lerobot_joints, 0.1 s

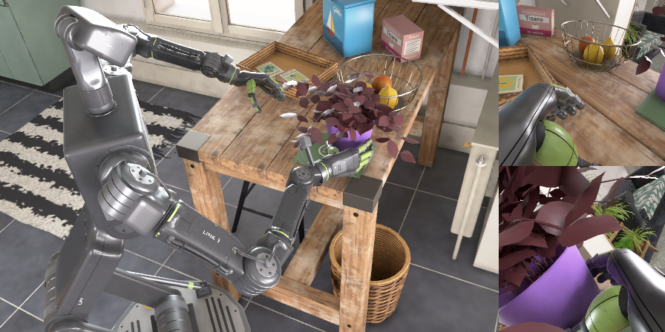R joints 45 28 -63 92 158 32 -29, 629 -11 63, 50 84 -23, 87 -48 11, 96, tips 15 -8 124, 20 106 124, 4 100 125, -12 99 121, -28 98 106. L joints 70 82 -87 115 55 -18 83, 496 282 59, 25 -66 -71, -96 -28 -8, 78, tips 15 0 124, 21 -94 126, 4 -93 125, -13 -94 122, -27 -92 108. Torso joints 409. Camera 139 -993 949, 15 74 -66, 95 -28 -10
{"right_j1.pos": 45.1, "right_j2.pos": 28.1, "right_j3.pos": -62.8, "right_j4.pos": 91.5, "right_j5.pos": 158.4, "right_j6.pos": 32.0, "right_j7.pos": -29.3, "right_grip.pos": 100, "right_thumb_x.pos": 14.8, "right_thumb_y.pos": -7.7, "right_thumb_z.pos": 124.4, "right_index_x.pos": 20.4, "right_index_y.pos": 106.2, "right_index_z.pos": 123.8, "right_middle_x.pos": 4.0, "right_middle_y.pos": 100.3, "right_middle_z.pos": 125.5, "right_ring_x.pos": -12.3, "right_ring_y.pos": 98.6, "right_ring_z.pos": 121.5, "right_little_x.pos": -27.6, "right_little_y.pos": 97.8, "right_little_z.pos": 105.8, "left_j1.pos": 69.5, "left_j2.pos": 82.4, "left_j3.pos": -87.4, "left_j4.pos": 114.9, "left_j5.pos": 54.6, "left_j6.pos": -18.4, "left_j7.pos": 83.4, "left_grip.pos": 82, "left_thumb_x.pos": 15.0, "left_thumb_y.pos": -0.1, "left_thumb_z.pos": 124.4, "left_index_x.pos": 21.2, "left_index_y.pos": -93.7, "left_index_z.pos": 125.6, "left_middle_x.pos": 3.7, "left_middle_y.pos": -93.3, "left_middle_z.pos": 125.5, "left_ring_x.pos": -12.5, "left_ring_y.pos": -94.0, "left_ring_z.pos": 121.7, "left_little_x.pos": -27.0, "left_little_y.pos": -92.2, "left_little_z.pos": 108.0, "t1.pos": 408.8}

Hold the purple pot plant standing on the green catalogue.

{"right_j1.pos": 45.0, "right_j2.pos": 28.1, "right_j3.pos": -62.7, "right_j4.pos": 91.5, "right_j5.pos": 158.3, "right_j6.pos": 32.1, "right_j7.pos": -29.3, "right_grip.pos": 85, "right_thumb_x.pos": 14.9, "right_thumb_y.pos": 0.3, "right_thumb_z.pos": 126.4, "right_index_x.pos": 20.3, "right_index_y.pos": 104.2, "right_index_z.pos": 124.6, "right_middle_x.pos": 4.0, "right_middle_y.pos": 96.3, "right_middle_z.pos": 125.5, "right_ring_x.pos": -12.4, "right_ring_y.pos": 99.2, "right_ring_z.pos": 121.6, "right_little_x.pos": -28.0, "right_little_y.pos": 99.2, "right_little_z.pos": 105.0, "left_j1.pos": 69.5, "left_j2.pos": 82.3, "left_j3.pos": -87.4, "left_j4.pos": 114.9, "left_j5.pos": 54.6, "left_j6.pos": -18.5, "left_j7.pos": 83.5, "left_grip.pos": 82, "left_thumb_x.pos": 15.0, "left_thumb_y.pos": -0.2, "left_thumb_z.pos": 124.4, "left_index_x.pos": 21.2, "left_index_y.pos": -93.7, "left_index_z.pos": 125.6, "left_middle_x.pos": 3.7, "left_middle_y.pos": -93.0, "left_middle_z.pos": 125.5, "left_ring_x.pos": -12.5, "left_ring_y.pos": -94.1, "left_ring_z.pos": 121.7, "left_little_x.pos": -27.8, "left_little_y.pos": -94.3, "left_little_z.pos": 106.8, "t1.pos": 408.9}
